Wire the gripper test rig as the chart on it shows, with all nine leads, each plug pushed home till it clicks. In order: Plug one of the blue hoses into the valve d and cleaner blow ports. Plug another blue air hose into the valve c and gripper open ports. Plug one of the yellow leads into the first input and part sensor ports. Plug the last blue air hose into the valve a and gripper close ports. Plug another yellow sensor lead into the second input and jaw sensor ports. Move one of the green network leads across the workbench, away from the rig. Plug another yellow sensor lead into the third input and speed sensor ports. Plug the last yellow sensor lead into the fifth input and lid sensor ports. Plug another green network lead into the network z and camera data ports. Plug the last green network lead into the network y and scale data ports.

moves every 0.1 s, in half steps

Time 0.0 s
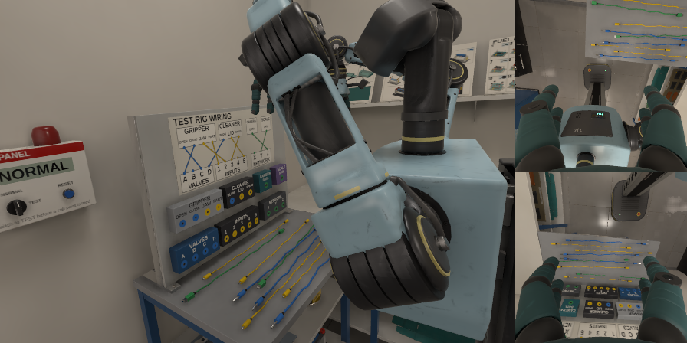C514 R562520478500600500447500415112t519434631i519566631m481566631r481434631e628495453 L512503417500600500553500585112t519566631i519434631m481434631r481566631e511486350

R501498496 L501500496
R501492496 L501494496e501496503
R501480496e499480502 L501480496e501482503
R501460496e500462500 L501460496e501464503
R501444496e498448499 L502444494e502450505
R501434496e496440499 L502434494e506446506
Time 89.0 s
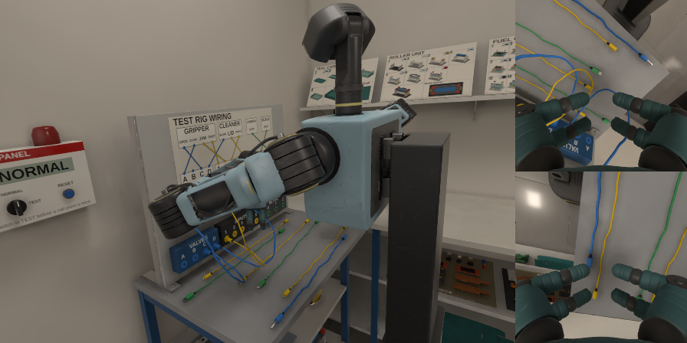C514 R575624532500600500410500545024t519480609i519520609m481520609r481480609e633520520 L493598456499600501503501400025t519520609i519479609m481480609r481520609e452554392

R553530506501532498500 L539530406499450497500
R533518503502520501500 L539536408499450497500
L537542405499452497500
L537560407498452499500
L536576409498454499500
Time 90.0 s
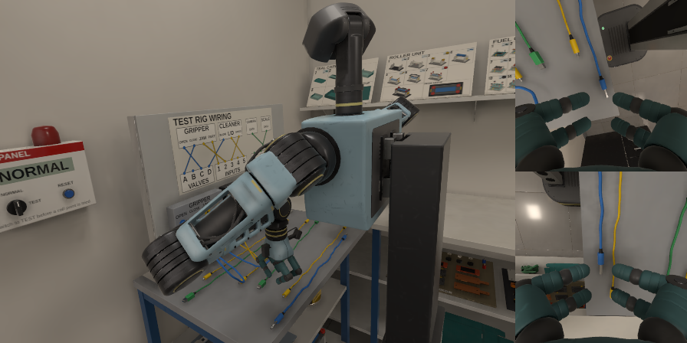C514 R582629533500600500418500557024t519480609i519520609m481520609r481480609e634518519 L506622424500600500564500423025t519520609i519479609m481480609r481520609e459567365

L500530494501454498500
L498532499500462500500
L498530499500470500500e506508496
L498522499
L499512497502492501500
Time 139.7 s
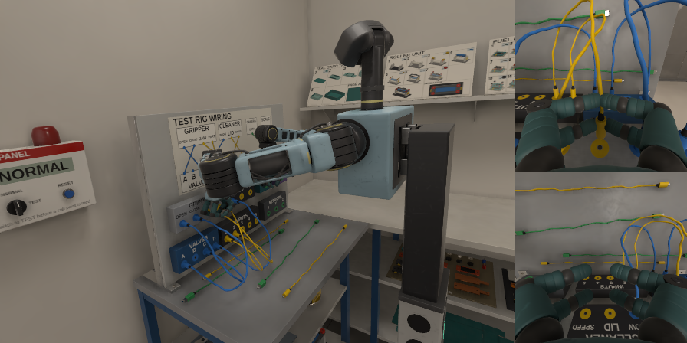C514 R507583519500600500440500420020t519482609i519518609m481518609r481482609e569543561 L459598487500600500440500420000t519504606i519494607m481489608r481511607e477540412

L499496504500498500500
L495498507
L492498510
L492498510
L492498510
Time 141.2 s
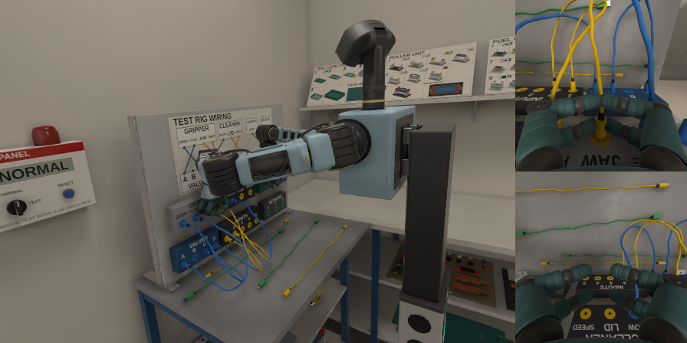C514 R507583519500600500440500420020t519482609i519518609m481518609r481482609e569543561 L455598490500600500441500419000t519504606i519494607m481489607r481511607e477540418

L485500512
L485500514
L485500514
hold
R499500502
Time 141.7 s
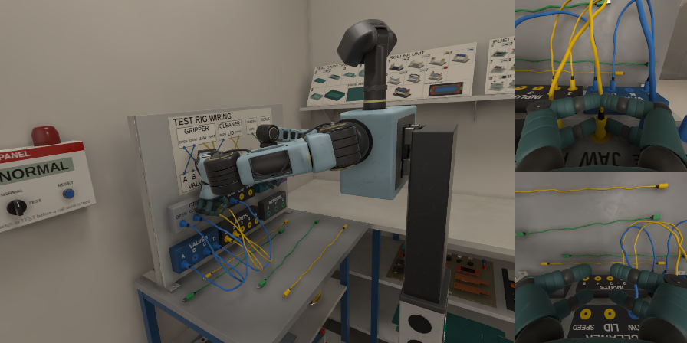C514 R508583518500600500440500420020t519482609i519518609m481518609r481482609e569543560 L454598491500600500441500419000t519504606i519494607m481489608r481511607e477540420

hold
hold
L499498504t500491492i500515486m500517485r500483485
L505498498t500500498i500504495m500508493r500492494
L506498496t500512502i500491501m500496500r500504500
L505496498t500515503i500486502m500492501r500508502
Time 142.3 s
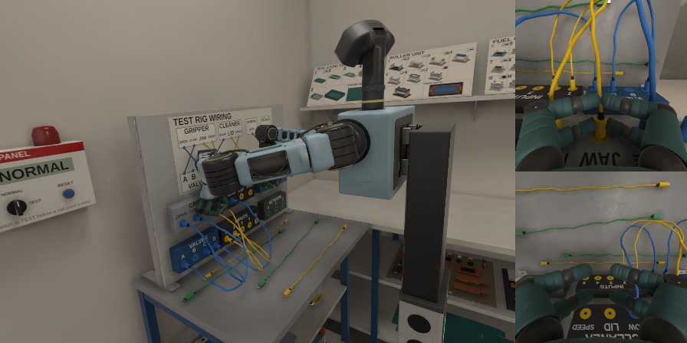C514 R507583519500600500440500420020t519482609i519518609m481518609r481482609e569543560 L454598491499600500441500419000t519507606i519492607m481487608r481512607e477540418

Lt500516504i500485502m500491502r500509502
L507494498t500508502i500487502m500492502r500507502
L508480496t500502500i500496501m500497501r500503501e499486497
L512466491
L526454479i500502500m500501500
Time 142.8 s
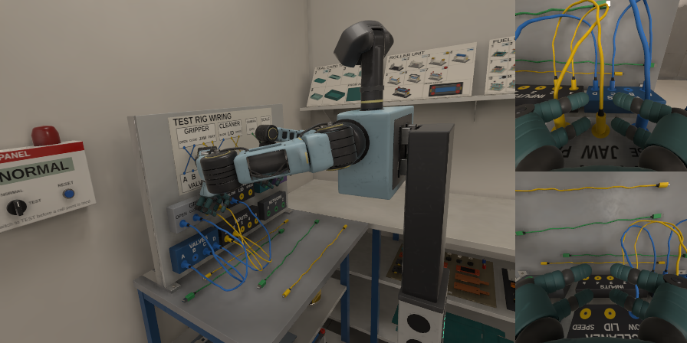C514 R507583519500600500440500420020t519482609i519518609m481518609r481482609e569543561 L454595490500600500441500419026t519521609i519479609m481479609r481521609e477538417

L545452467
L562456456
L570462450
L563470454
L549478464
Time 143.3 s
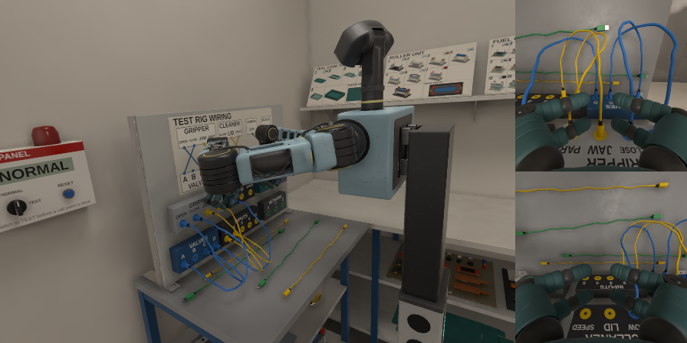C514 R507583519500600500440500420020t519482609i519518609m481518609r481482609e569543561 L466587482499600500441500419025t519520609i519480609m481480609r481521609e477536407

L531488477
hold
hold
hold
hold
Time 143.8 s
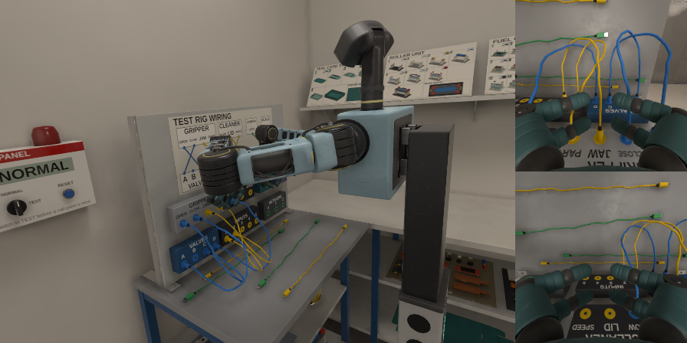C514 R507583519500600500440500420020t519482609i519518609m481518609r481482609e569543561 L468586480500600500441500419025t519520609i519480609m481480609r481521609e478535404

B500499500
B500491500
L504498501 B499476500
B498461501
B498455500
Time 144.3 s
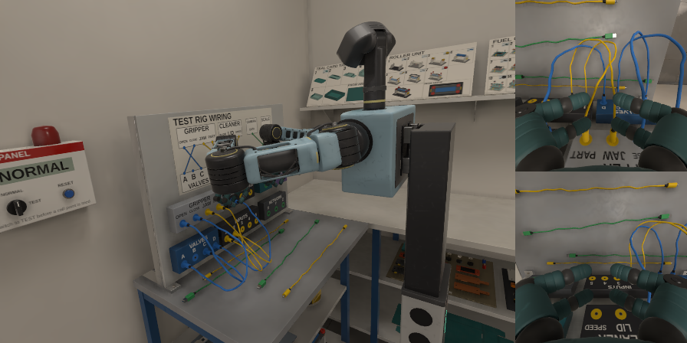C514 R513583526500600501440501420020t519482609i519518609m481518609r481482609e575543568 L474587488500600500441500419025t519520609i519480609m481480609r481521609e483535412

B498458500
B498470500
B499486500
hold
hold
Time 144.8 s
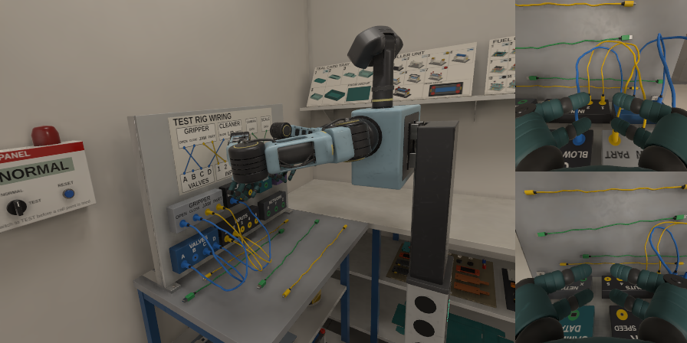C514 R520583535500600500440500420020t519482609i519518609m481518609r481482609e583543577 L482586496500600500441500419025t519520609i519480609m481480609r481521609e492535420

L498500495
hold
hold
hold
hold
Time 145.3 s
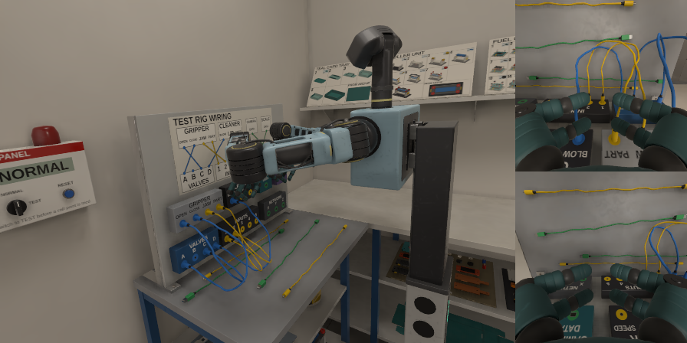C514 R521583536500600500440500420020t519482609i519518609m481518609r481482609e583543577 L482586497500600499441499419025t519520609i519480609m481480609r481521609e491535421

hold
hold
hold
hold
R505500504t500499500i500501500m500501500r500499500 L506498502500498500500
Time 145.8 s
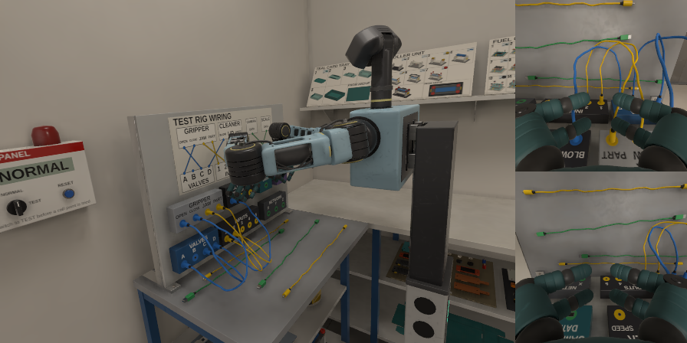C514 R520583535500600500440500420020t519482609i519518609m481518609r481482609e583543577 L482586496500600500441500419025t519520609i519480609m481480609r481521609e492535421

R505506504500508500500t500498500i500502500m500502500r500498500 L506498502500492500500
R502516505500516500500 L504498501500482500500
R503528510500528500500 L506500502500470500500
R504536514500538500500 L507500505500460500500
R504542518500544500500 L508500507500454500500
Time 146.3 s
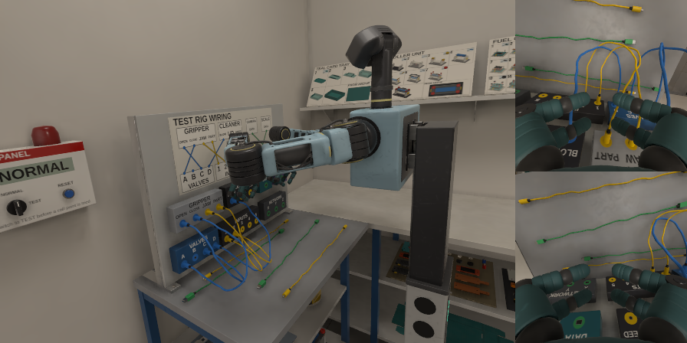C514 R520587536500600500431500428024t519480609i519520609m481520609r481480610e584545577 L482586497500600500453500412025t519520609i519480609m481480609r481521609e492536421

R504546520500546500500 L508498507500450500500
R504546520499546502500 L508498507500450500500
R504548520499548502500 L506500506500448500500
R504546520502548501500 L506500506500450500500
R502548520502548501500 L506500508499450502500
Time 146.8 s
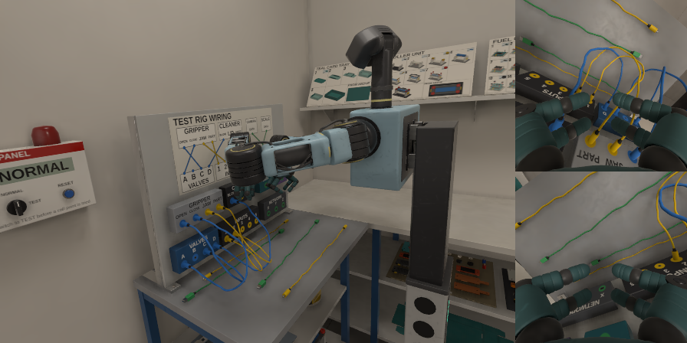C514 R520596541500600500411500454024t519480609i519520609m481520609r481480610e587550578 L483587498500600500486500401025t519520609i519480609m481480609r481521609e491536422

R501546522500548500500 L506498508499450502500
R501548522499548502500 L504498508500450500500
R503546522499548502500 L504500508500448500500
R502548524502546501500 L504500508500448500500e499498510
R502546524500546500500 L502500507500450500500
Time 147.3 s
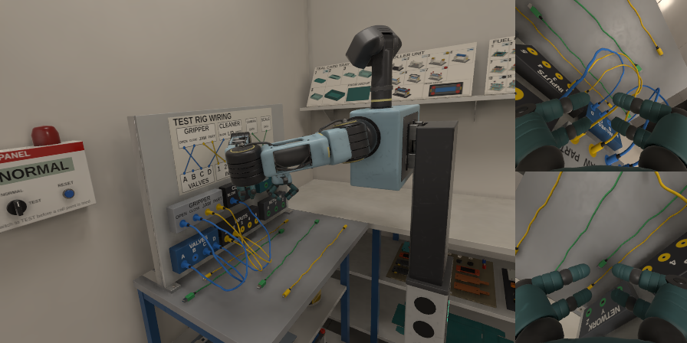C514 R520607545500600500401500489024t519480609i519520609m481520609r481480610e589555578 L483587500500600499525499403025t519520609i519480609m481480609r481521609e491537424

R500546523500548500500 L502498507502450501500
R500546523499548502500 L502500507500450500500
R500546523501548503500 L502500507500450500500
R502546526502548501500 L500500506500450500500
R502546526502548501500 L499498504499450502500
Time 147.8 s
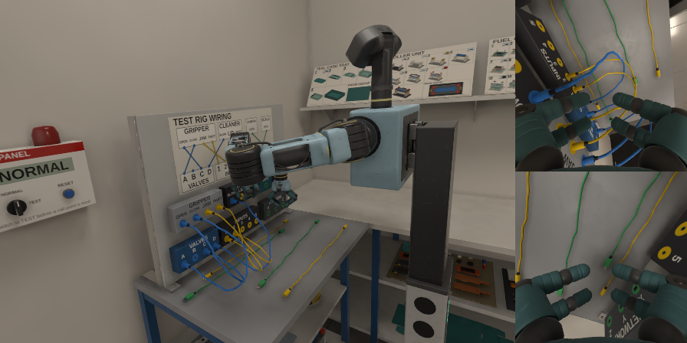C514 R519615550500600500402500519024t519480609i519520609m481520609r481480610e591559577 L483587501501600499553499415025t519520609i519480609m481480609r481521609e491537426

R502546526500548500500e505512498 L499498504499450502500
R502548526499546502500e505514498 L499498504499452502500
R503546529501546503500 L501500504502458501500
R503544529501544503500 L501500504502468501500e499496502
R503536522500538500500 L501500503500480500500
